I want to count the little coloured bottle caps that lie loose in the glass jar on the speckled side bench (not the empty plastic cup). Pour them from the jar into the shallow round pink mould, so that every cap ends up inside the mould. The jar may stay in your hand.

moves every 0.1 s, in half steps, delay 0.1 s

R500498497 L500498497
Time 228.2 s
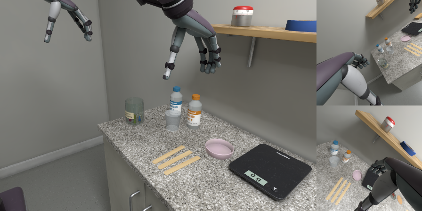C524 R518531381500600500581500559114t515476637i521609641m504609641r487610636l472611618e459486280 L425518434500600500419500441114t515524637i521391641m504391641r487390636l472389618e351487348

L508506509495500494500
L523518528485498487500
L536532545475498479500
L544544557468498475500
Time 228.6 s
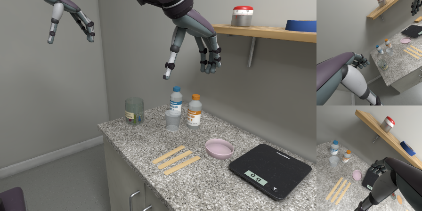C524 R518531381500600500581500559114t515476637i521609641m504609641r487610636l472611618e459486280 L428521438506600493419500441114t515524637i521391641m504391641r487390636l472389618e353486354

L546552559467498473500
L546558559466496472500
R499498496 L543562556467496470500
L540566555467496470500
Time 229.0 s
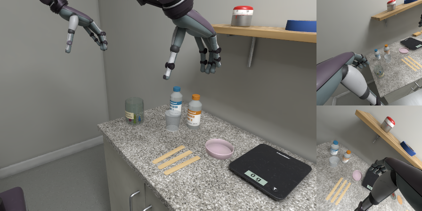C524 R519531381500600500581500559114t515476637i521609641m504609641r487610636l472611618e459486280 L437531447522594472420501439114t515524637i521391641m504391640r487390636l472389618e362487367

L537568553467496470500
L536572551467496470500
L535574550466496472500
L535576550464496470500
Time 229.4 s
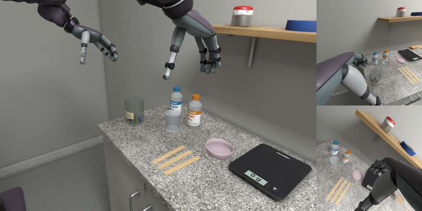C524 R518531381500600500581500559114t515476637i521609641m504609641r487610636l472611618e459486280 L445543456538581455422502438114t515524637i521391641m504391640r487390636l472389618e372491381

L535578547464496470500
L534580545467496470500
L532582541467496470500
L531582539467496470500
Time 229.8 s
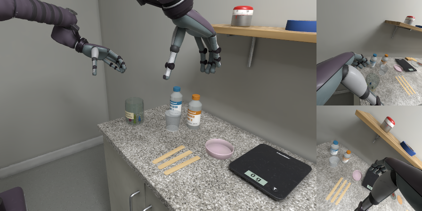C524 R518531381500600500581500559114t515476637i521609641m504609641r487610636l472611618e459486280 L452556463551562441423502436114t515524637i521391641m504391640r487390636l472389618e379500397

L531586537464496470500
L533586535464496470500
L533588530466496472500
L530590527466496472500
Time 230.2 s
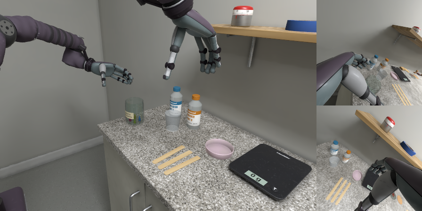C524 R518531381500600500581500559114t515476637i521609641m504609641r487610636l472611618e459486280 L458571470561539431425501434114t515524637i521391641m504391640r487390636l472389618e383515412

L529586517469496472500
L524580508471496475500
L517556501478498482500
L509530498
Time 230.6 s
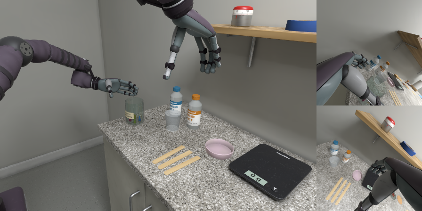C524 R518531381500600500581500559114t515476637i521609641m504609641r487610636l472611618e459485280 L463584472566516427426500433114t515524637i521391641m504391640r487390636l472389618e385531422

hold
hold
hold
hold
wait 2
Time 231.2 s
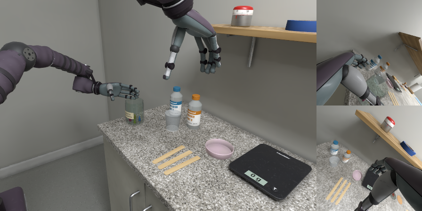C524 R518531381500600500581500559114t515476637i521609641m504609641r487610636l472611618e459486280 L464585472566514426426500433114t515524637i521391641m504391640r487390636l472389618e385532423

L500496494
hold
L500496494
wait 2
L513512482t500496502i500505500m500505500r500505500l500504502
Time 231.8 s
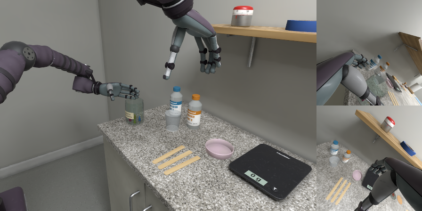C524 R518531381500600500581500559114t515476637i521609641m504609641r487610636l472611618e459486280 L464585471566514426426500433114t515524637i521391641m504391640r487390636l472389618e385532422

L527526467
L543540449i500505500m500505500r500505500
L548542443t500493501i500505500m500505500r500505500l500507501
L551538440t500493501i500505500m500505500r500505500
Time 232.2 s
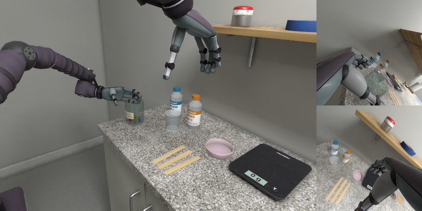C524 R519531381500600500581500559114t515476637i521609641m504609641r487610636l472611618e459486280 L470591465566514426426500433107t515519639i521397641m504397640r488396636l472395621e386532422

L548530443t500494500i500505500m500505500r500505500
L542522448t500495500i500505500m500505500r500505500l500504500
L534514455t500495500i500505500m500505500r500505500l500504500
L528506463t500494500i500505500m500505500r500505500l500504500
